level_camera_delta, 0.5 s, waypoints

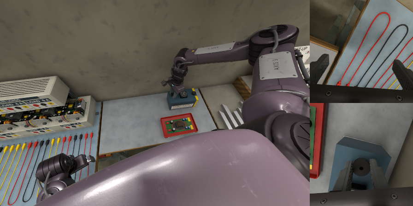R 123 618 456, -4 100 -1, -47 -1 88, 28. L -355 617 24, -18 98 4, -83 -13 -55, 110. Base. Camera 749, 0 85 53, 100 0 0

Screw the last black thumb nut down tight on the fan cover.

R500510501500500500492 L499500500 B499500500
